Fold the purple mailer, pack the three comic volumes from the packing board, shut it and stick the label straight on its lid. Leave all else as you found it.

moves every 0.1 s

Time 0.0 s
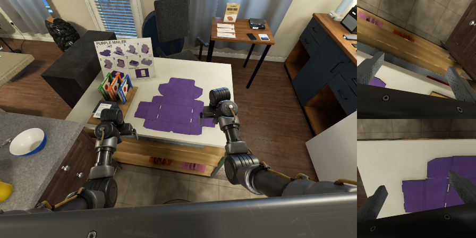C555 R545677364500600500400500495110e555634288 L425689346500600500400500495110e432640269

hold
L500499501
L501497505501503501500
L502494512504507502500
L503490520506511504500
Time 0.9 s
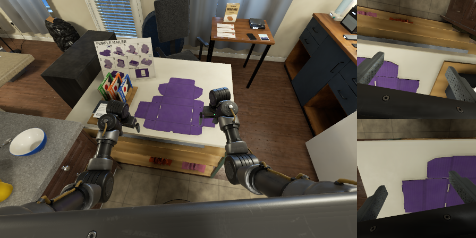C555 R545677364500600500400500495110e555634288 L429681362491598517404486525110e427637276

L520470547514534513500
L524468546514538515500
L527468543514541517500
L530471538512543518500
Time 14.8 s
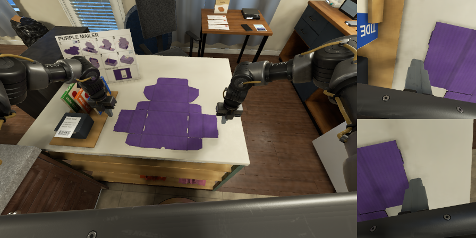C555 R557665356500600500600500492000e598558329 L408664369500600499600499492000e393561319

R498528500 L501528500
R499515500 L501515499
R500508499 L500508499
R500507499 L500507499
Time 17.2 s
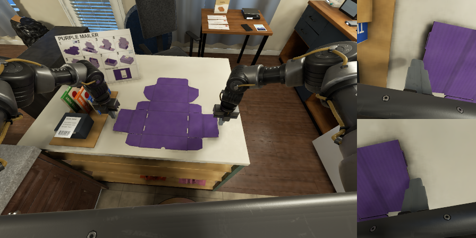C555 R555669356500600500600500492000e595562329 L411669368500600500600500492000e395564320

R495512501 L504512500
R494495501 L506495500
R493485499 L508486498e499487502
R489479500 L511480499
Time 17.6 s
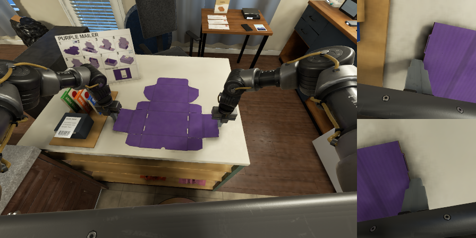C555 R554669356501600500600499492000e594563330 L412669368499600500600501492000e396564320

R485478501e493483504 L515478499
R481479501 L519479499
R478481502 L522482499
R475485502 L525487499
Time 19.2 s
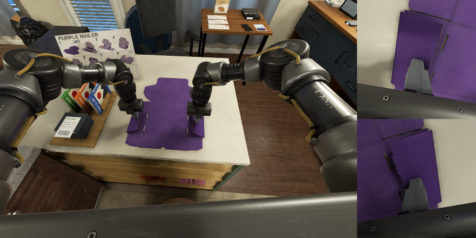C555 R523665359500600500600500492000e568563335 L443666366500600500600500492000e411563325

R499516500 L501515500
R501513500 L500513500
R502508500 L498508500
R506488499 L493488500
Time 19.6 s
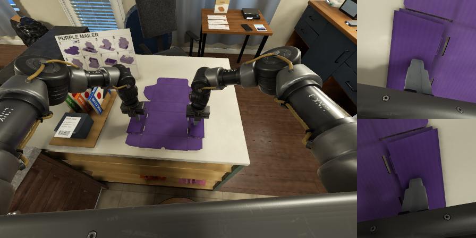C555 R522670359500600500600500492000e567567334 L444670366500600500600500492000e412566325

R512468499 L487467501
R520458499e526467501 L480457502
R526459499500500500540e529467500 L475459502500500500540
R526465505500500500540e526472498 L475465508500500500540
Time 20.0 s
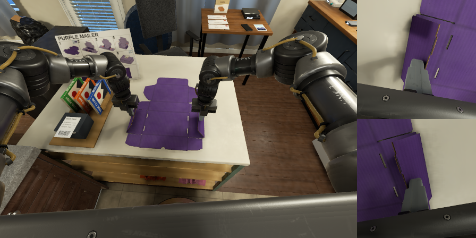C555 R530656359500600500600500492000e576556334 L436656366500600500600500492000e404556324

R521471512500500500540e519477498 L480471515500500500540
R512481515499500500540 L490482517500500500540
R505491514499500500540 L498492514499500500536
R501498508500500500526 L501498508
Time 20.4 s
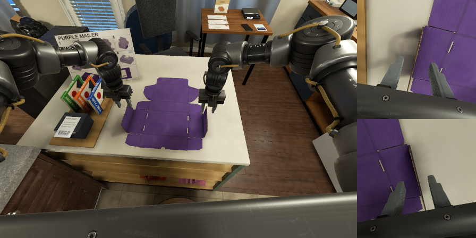C555 R535648363500600500600500492048e580549334 L431648372500600500600500492052e404551324

hold
hold
hold
R499513499500500500491 L501513499501500500491
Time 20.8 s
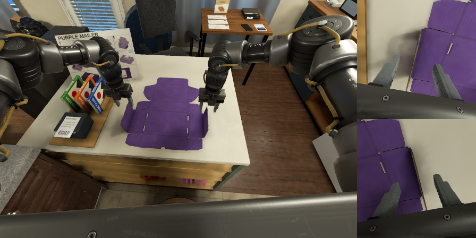C555 R536647364500600500600500492060e580549334 L431647373500600500600500492059e405551324

R498527499 L502526499
R497537499 L502536499
R497534501500500500500 L503534500
R498522499 L502523499
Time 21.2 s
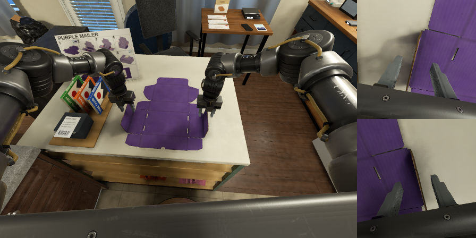C555 R535660364500600500600500492051e577558334 L432660372500600500600500492050e407559324

R499508499
hold
R501500499500500500460 L500500499500500500460
R500500500500500500460 L500500500500500500460
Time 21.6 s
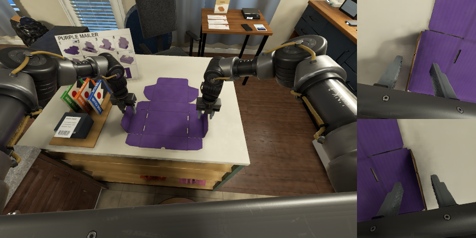C555 R534662364500600500600500492051e577560334 L433662373500600501600500492045e408561325

R500500501500500500460 L500500500500500500460
R500500500500500500460 L500500500500500500469
R500499500500500500467
hold
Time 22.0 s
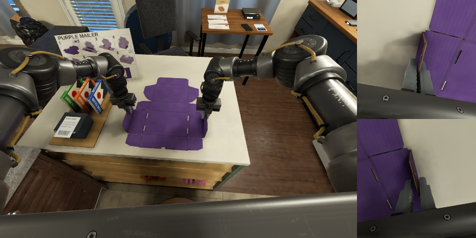C555 R535662364500600500600500492005e577560334 L433662372500600500600500492002e408561325

hold
hold
hold
hold
R506499493 L507499492
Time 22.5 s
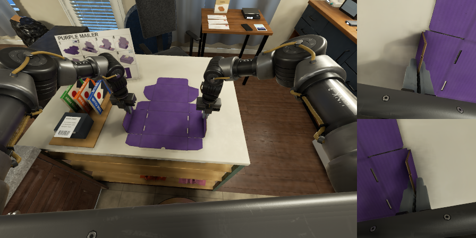C555 R535662364500600500600500492003e576559334 L433662372500600501600500492002e408561325

R512498487 L513498485e496492500
R518498481500499500500 L519498478500499500500e495492499
R521499478 L521498474e493497498
R522500476 L522499473e494500498
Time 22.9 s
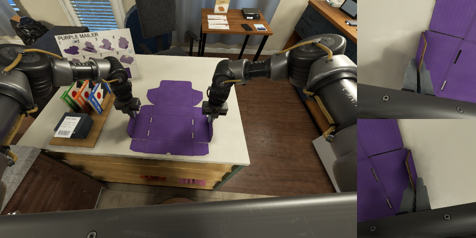C555 R542661356501600500600499493003e585558333 L440661363499600501600501493002e406559324

R521500477500499501500 L521500474
R519500480 L519500477499499499500
R516500483500499500520 L517500480499499499520
R509499490500500500500 L510499488
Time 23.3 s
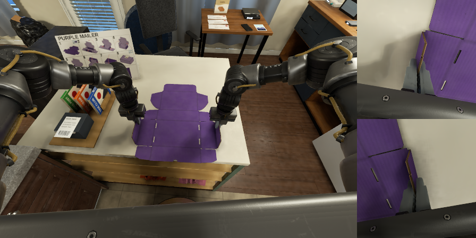C555 R549662348500600500600500494004e595558330 L447661354500600501600500494009e405560324

R503500496 L504500495
R500500500
R500500504 L499501503
R502499518 L500499518
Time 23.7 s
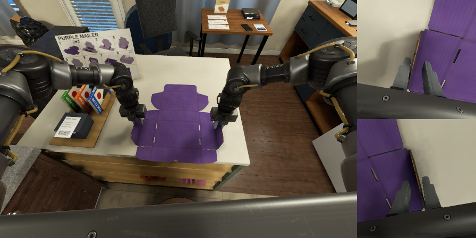C555 R550662349500600500600500494023e596558329 L448662355500600500600500494022e406560324

R503499534 L501499535
R504500546 L501499546
R504502547500500500478e477500507 L501501547500500500478
R505506535 L499506536
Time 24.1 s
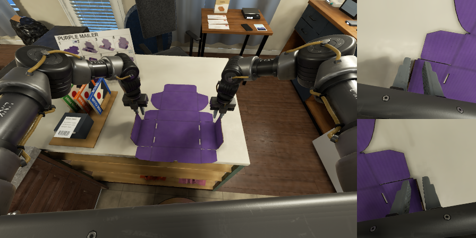C555 R551662366500600499600500494023e590558331 L448661372500600499600500494022e417561326

R504510520 L498511521
R503508507 L498508508
L499503502
R500500500 L499500500501500501500
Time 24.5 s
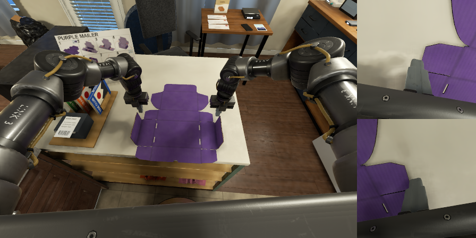C555 R552664370500600500600500494000e586560332 L447664376500600500600500494000e423565327

hold
L500500500
hold
hold
R500512500 L500513500
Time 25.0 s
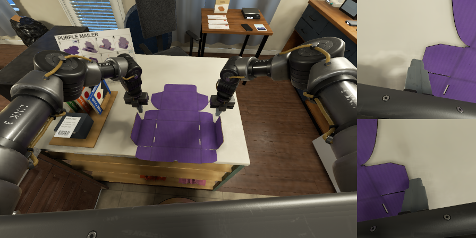C555 R552664370500600500600500494000e586560332 L447664376500600500600500494000e423565327

R499523501 L499524501
R499523501 L499524501
R499514502 L500514501
R497506500 L503506499
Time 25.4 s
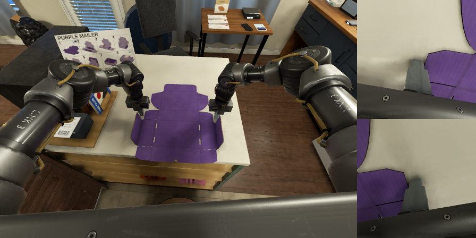C555 R552672370500600500600500494000e584566332 L447672376500600500600500494000e427571326

R495501499 L505502499
R493501499 L506502499
R493501500 L507501500
R495499501 L506499500
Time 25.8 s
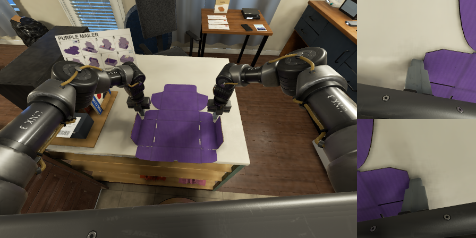C555 R550672370501600500600499494000e582566333 L449672376499600500600501495000e429571327

R497496501 L505496500
R496490501 L506490500500501499500
R494484500 L506485499
R492480500 L508480499
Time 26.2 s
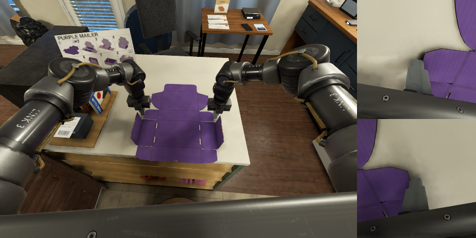C555 R550669370501600500600499494000e582564332 L449669376499600500600501494000e427569327

R490478500 L510478499
R487477501 L513478499
R488481501 L513481499
R501491500 L499491500
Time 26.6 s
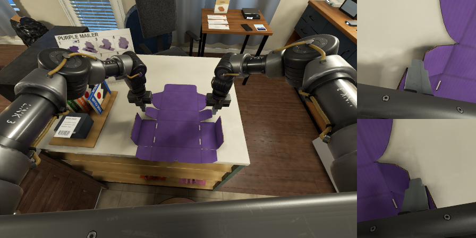C555 R546661370501600500600499494000e582558333 L453661376499600501600501494000e427563328

R517505500 L484504501
R518523500 L482522501
R507534500 L493533501
R499528499 L502528500
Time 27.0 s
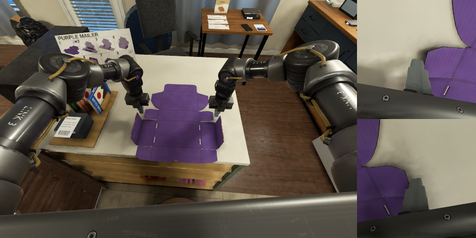C555 R551668370500600500600500494000e584563332 L448668376500600500600500494000e426568327

R495512501 L505512500
R494495500 L505496500
R493484499 L506486499
R490478500 L509479499
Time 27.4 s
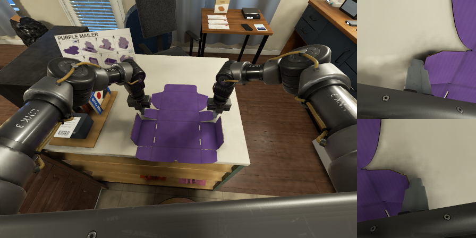C555 R549668370500600500600500494000e583564332 L450669376500600500600500494000e427569327

R487478501e494483503 L513477499
R484479501 L516479499
R482481501 L519481499
R479484501 L521484498
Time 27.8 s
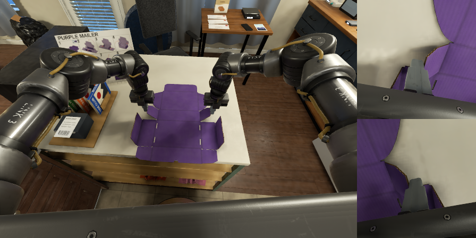C555 R543660370500600500600500494000e580558333 L456660376500600500600500494000e429563328

R477487501500500501500 L523487498500500499500
R476491501500500504500 L524491498499500496500
R475495501500500507500 L525495499499500492500
R475499501500500509500 L526499499499500490500
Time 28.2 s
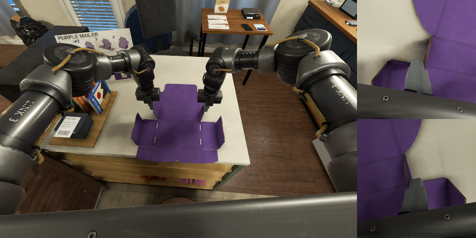C555 R534656371495600500600505494000e576557334 L466656375505600500600495494000e432561328

R474503501501500510500 L526504498499500490500
R475507502501500511500 L525508498500500490500
R477512501501500511500 L523512498500500490500
R480515501500500510500 L520515499500500490500
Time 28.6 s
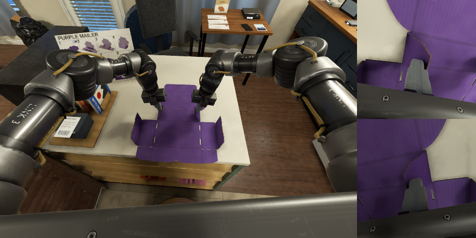C555 R524659372481598501598519494000e577561334 L476659374518598499598481494000e432565328

R483518501500500510500 L517518499499500490500
R487519501501500508500 L513519500499500492500
R491520500501500506500 L510519500500500494500
R495518500 L505518500
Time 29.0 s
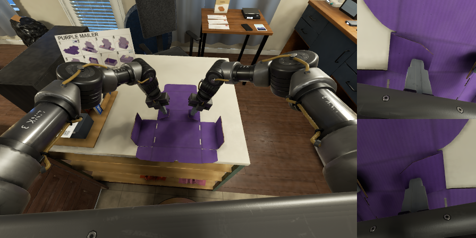C555 R518666372470595502595530495000e577569333 L482666374530596498595470494000e433572326

R499512500 L500513500
R507493499500500497500 L492492500500500502500
R516472499500500494500 L484470501500500506500
R523458499500500491500e510461504 L477458501501500509500e484461507
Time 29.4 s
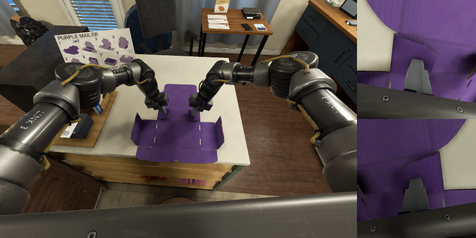C555 R520664372473596502596527495000e578567332 L479664374527596498596473494000e431570326

R526458497499500489500 L474458499501500511500
R530463492499500488500 L469464495500500512500
R530472488499500488500 L469472491500500512500
R521484491499500492500 L479484493500500508500
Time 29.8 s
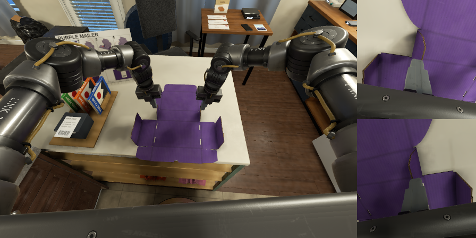C555 R532650369488599501599512494000e582553333 L467650373512599500599488494000e425556328

R509494496 L492494497
L499500499
R500500500
hold
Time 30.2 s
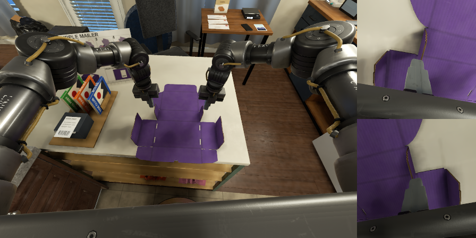C555 R534648368491600500599509494000e583551333 L465648372509600500599491494000e424554328

hold
R507498474500500498500 L490499475500500502500
R515498449500500497500 L479498451500500503500
R520497435500500497500 L473497437500500503500
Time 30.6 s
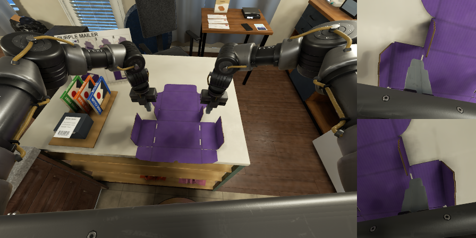C555 R536648358493600500600507494000e589551331 L461648362506600500600494494000e414553326

R519496433500500497500 L473496436500500502500
R519497434500500497500e524494491 L473497437500500503500e458494486
R520500436499500497500 L474499439500500503500
R519508438499500497500 L475507440500500503500
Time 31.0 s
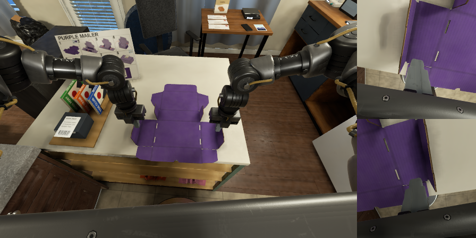C555 R544647333497600501600503494000e600549328 L450647338503600501600497494000e397551321

R517519442499500497500 L477519444499500503500
R511538458 L485538460
R505550476e497541499 L492551477
R502539491 L497539491
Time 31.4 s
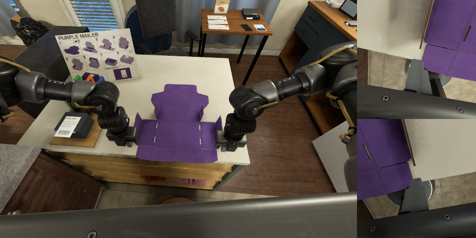C555 R549660315500600500600500494000e601561328 L444660321500600500600500494000e391562318

L499516498
L500501500
hold
hold
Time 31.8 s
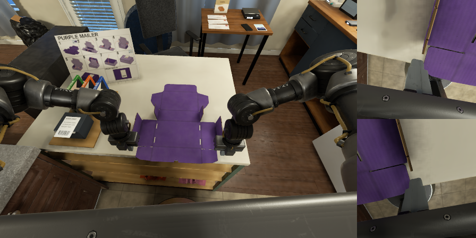C555 R549664314500600500600500494000e601564327 L443664320500600500600500494000e390566318

R500500500
hold
R500501501 L500500501
L500500501
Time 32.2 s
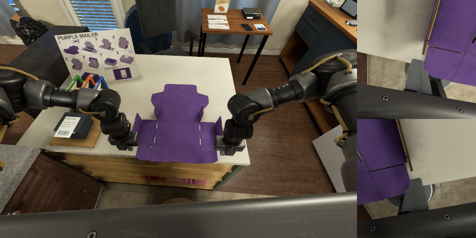C555 R549664314500600500600500494000e601564326 L443664320500600500600500494000e390565317

hold
hold
hold
R500512500 L502512498
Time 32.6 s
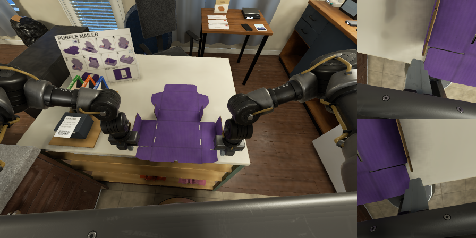C555 R549664314500600500600500494000e601564327 L443664321500600500600500494000e391565317

R501523499 L503523497
R501523499 L502523498
R500514500 L502514500
R497505500 L503506500
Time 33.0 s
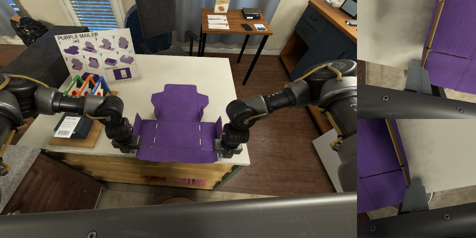C555 R549672314500600500600500494000e600571325 L444672320500600500600500494000e392572317

R495501500 L505502499e506500503
R492501500 L507502499e508499504
R493501501 L508501499
R496499501500500500500 L508499499
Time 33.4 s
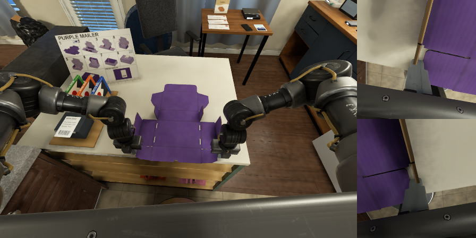C555 R548672314500600500600500494000e599571327 L446672320499600500600501494000e395571318

R497495501 L506496500
R496490501 L506490500
R494484501 L506484500
R492480500 L508480500
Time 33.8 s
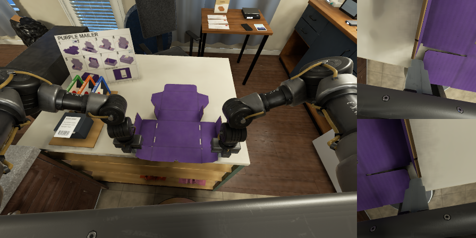C555 R547669314501600500600499494000e597569327 L446669320499600500600501494000e395569319

R490479500 L510479499
R488479501 L513479499
R488481501 L513481499
R501491500 L500491500
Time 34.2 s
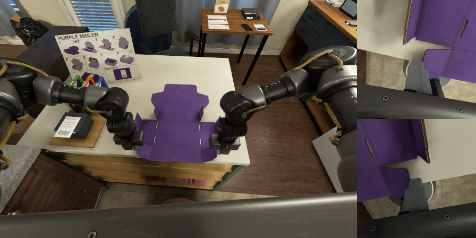C555 R544661315501600500600499494000e594563330 L450661320499600500600501494000e397563321

R516504499 L484504501500500499500
R518522499e518514491 L483522501
R508534500 L492533500
R499528500 L501527500
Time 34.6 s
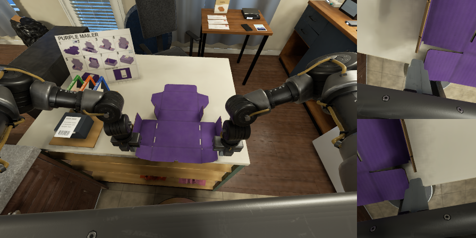C555 R548668314500600500600500494000e599568327 L445668320500600500600500494000e393569318

R495512500 L505512500
R494495500 L506496500
R494485500 L506486499
R491479500 L510479499
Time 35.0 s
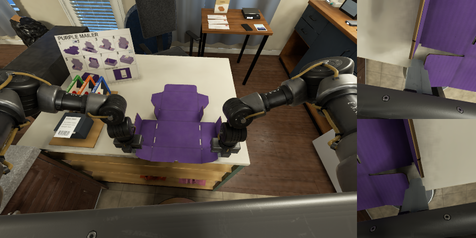C555 R546669314500600500600500494000e598568327 L447669320500600500600500494000e394570318

R487478500 L513478499
R484479501 L516479499
R481481501 L519481499e516486509
R479484501 L521484499e522486510
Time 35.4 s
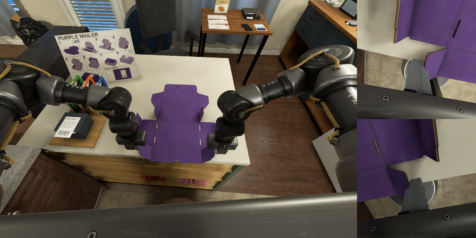C555 R540660315500600500600500494000e592563330 L453660319500600500600500494000e399564321

R477487501 L522487499e520489509
R476491501500500504500 L524492499500500496500
R475495501500500508500 L525495499499500492500
R475499501500500510500 L525500498499500490500
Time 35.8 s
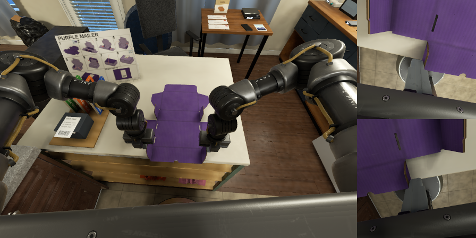C555 R531656315495600500600505494000e586561332 L463657319505600500600495494000e405562324

R475503501501500510500 L526503499499500490500
R475508502501500510500e503513498 L525508498500500490500
R477512502501500510500 L523511499500500490500
R480515501500500510500 L520515499500500490500
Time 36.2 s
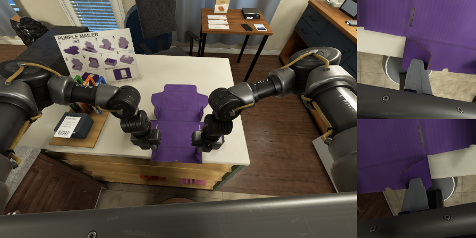C555 R521659316481598501598519495000e587566331 L473659318519598499598481494000e404568322

R482517500500500510500 L517517500500500490500
R487519500500500508500 L513519499499500492500
R491519500501500506500 L509519499499500494500
R495517500 L505518499
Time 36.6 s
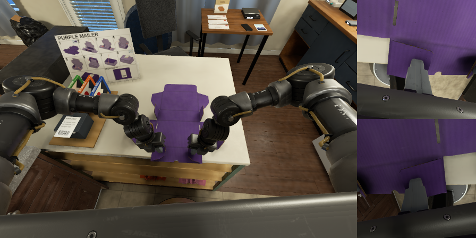C555 R515666316471596501595529495000e591575328 L479666318529596498595470494000e401577320

R500513500 L500513500
R508493500500500498500 L492492500501500502500
R516472499500500494500 L484471501501500506500e497470507
R521458499500500491500 L479458501501500509500e500458510
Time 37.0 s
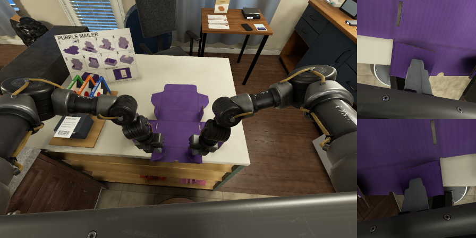C555 R518664316473596502596527495000e592573328 L476664318527596499596473494000e400574319

R525458498499500489500 L475458500500500511500e505454510
R525464499499500488500 L475464500500500513500e507460509
R523472499499500488500 L478472502500500512500e511467507
R515484500499500491500 L486483501500500508500
